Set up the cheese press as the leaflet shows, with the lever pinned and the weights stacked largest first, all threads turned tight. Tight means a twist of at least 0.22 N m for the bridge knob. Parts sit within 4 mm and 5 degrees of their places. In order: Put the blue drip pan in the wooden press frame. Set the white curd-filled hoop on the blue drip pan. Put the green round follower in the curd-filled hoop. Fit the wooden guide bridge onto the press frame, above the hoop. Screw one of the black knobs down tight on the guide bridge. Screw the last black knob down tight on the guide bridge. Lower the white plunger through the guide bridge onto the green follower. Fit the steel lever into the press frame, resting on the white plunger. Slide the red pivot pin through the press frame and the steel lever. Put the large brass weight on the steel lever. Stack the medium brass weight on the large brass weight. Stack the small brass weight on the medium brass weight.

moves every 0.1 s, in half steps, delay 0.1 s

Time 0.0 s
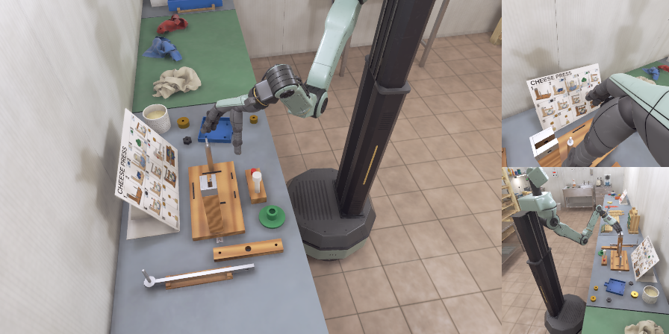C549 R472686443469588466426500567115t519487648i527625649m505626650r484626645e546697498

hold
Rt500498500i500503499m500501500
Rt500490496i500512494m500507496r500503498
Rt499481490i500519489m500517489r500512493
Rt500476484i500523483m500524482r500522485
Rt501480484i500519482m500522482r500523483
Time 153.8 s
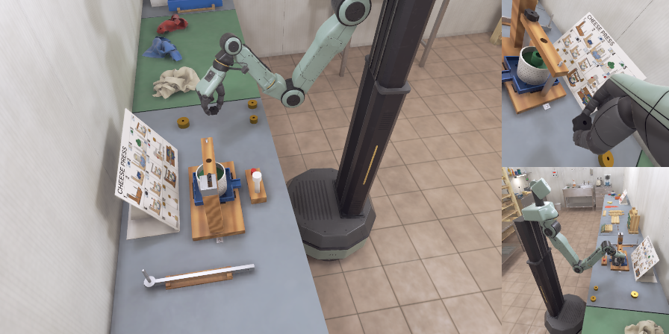C549 R454727525500600500423500437016t520532648i521580650m508554576r487552568e533730553

R493456408
R491460407498502501500
R490470405
R491492407
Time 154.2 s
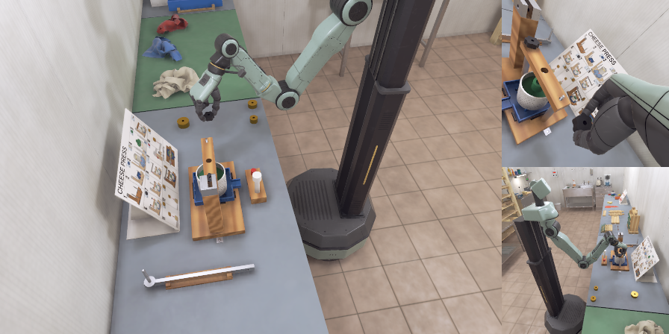C549 R453718504500600500422500437016t520532648i521580650m508554576r487552568e526725542

R492514414t504526492
R496530447498502501500
R498536481
R499526498
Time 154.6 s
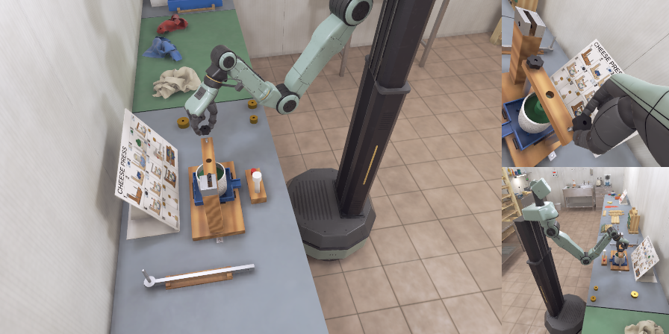C549 R451722489500600500421500438016t520532648i521580650m508554576r487552568e528725537

hold
hold
hold
hold
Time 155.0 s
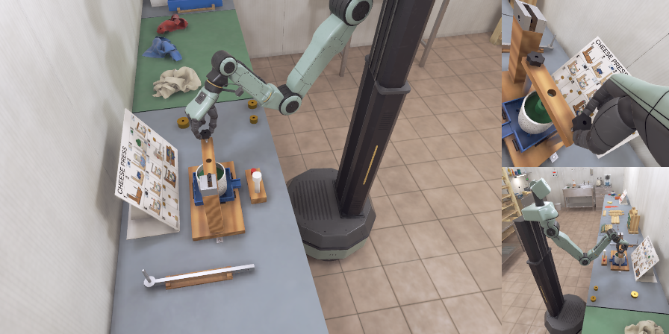C549 R451723489500600500421500438016t520532648i521580650m508554576r487552568e529725537

R501504502
R500510503
R498512501
R500512500501500502500
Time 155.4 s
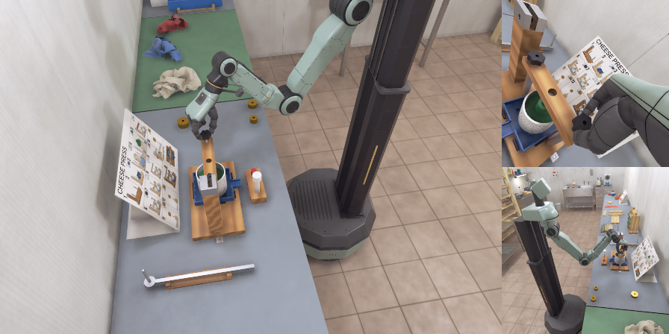C549 R451725489500600500421500438016t520532648i521580650m508554576r487552568e530726538

R502510499
R500510500
R500510500
R500512500
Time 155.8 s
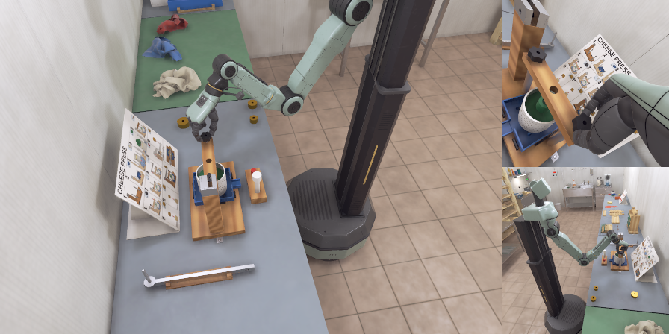C549 R451727489499600500421499438016t520532648i521580650m508554576r487552568e531727538

R500508500
R500504500
hold
hold
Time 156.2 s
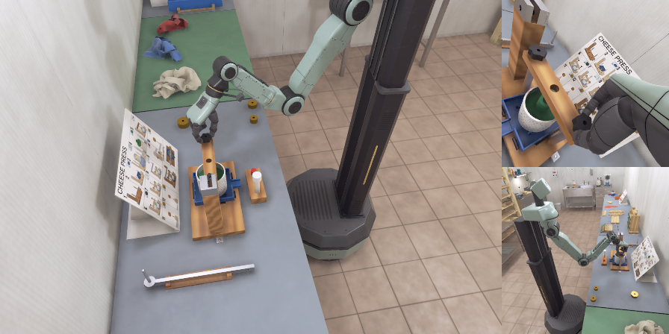C549 R451728489499600500421499438016t520532648i521580650m508554576r487552568e532727538

Rt501507499i501493499m500500501r500500501
Rt500498500i500502500m500500502r500499502
Rt500496500i501504500m500500503r500499503
Rt494497500i506503500m500500503
Rt487501500i513499500m500500503r500500502
Rt482507500i517493500r500500502
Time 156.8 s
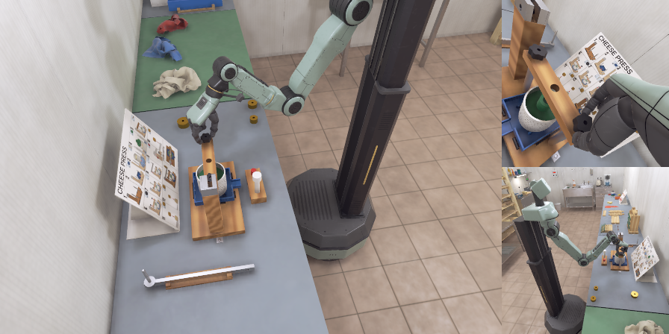C549 R451729489499600500421499438021t514528649i528583650m508554580r487551571e532727538

Rt484510500i514491500m500500502
Rt493510499i506491499m500500502r500500502
Rt502510499i498491498
Rt508510499i494490498m500500501
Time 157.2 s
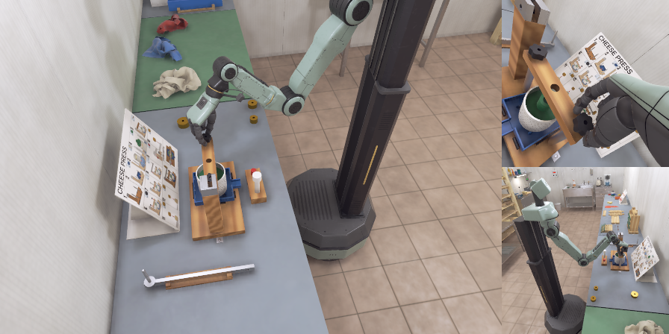C549 R451729489499600500421499438007t499538648i541573650m508554582r487551573e532727538

Rt509508500m500500501
Rt509506500i495494499
Rt510506500i494495498r500499501
Rt511505499i493496498
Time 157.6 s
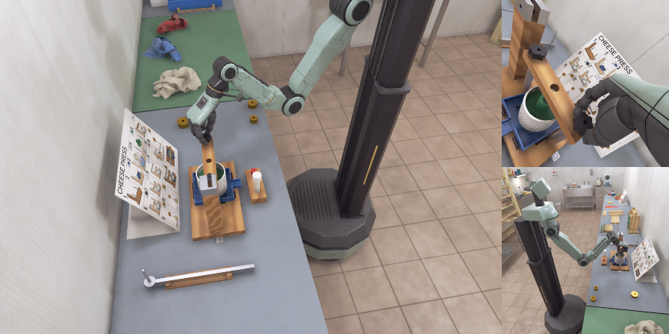C549 R451729489499600500422499438007t503537649i537573650m508554583r487551574e532727538

Rt512506498i491496497m500500501
Rt514506498i491495497
Rt514507498i491494498
Rt513509498i492493498
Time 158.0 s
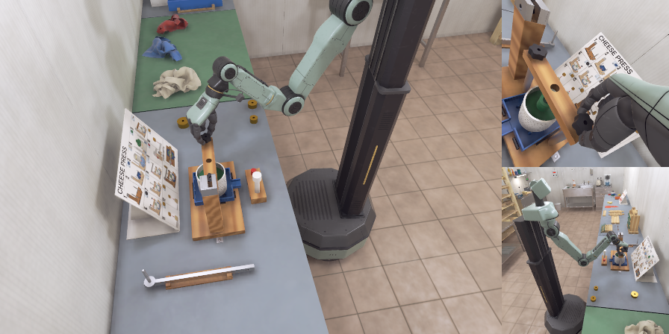C549 R451729489499600500422499438015t513532649i527579650m508554584r487550574e532727538

Rt511510498
Rt506501500i497500500
Rt503499499i498502500
Rt503497499i499504500
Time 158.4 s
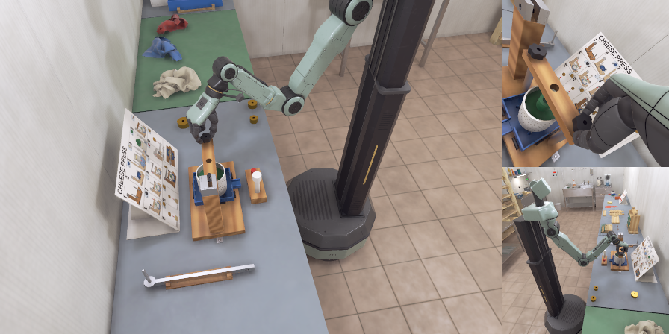C549 R451729489499600500422499438018t520530649i521581650m508554584r487550574e532727538

Rt499498499i502503499
Rt490500500i510500500
Rt481505500i516495500
Rt480509500i517491500
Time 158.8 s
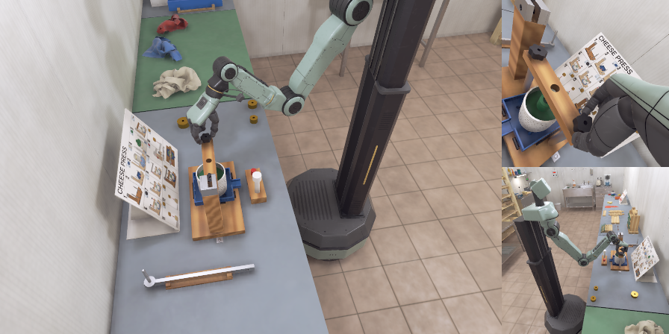C549 R451729489499600500421499438021t515528648i527584650m508554584r487550574e532727538

Rt488510500i511491500
Rt498511500i502491499
Rt506511499i496490498
Rt509511499i494491498
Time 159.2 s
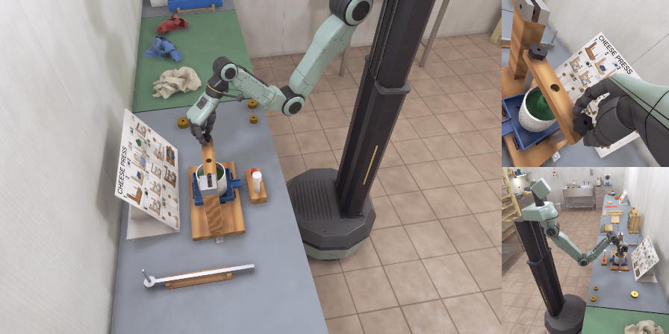C549 R451729489499600500421499438006t499538649i540572650m508554584r487550574e532727538

Rt509507500i495494499
Rt509506500i494495498
Rt510505499i493495497
Rt512505498i492496497
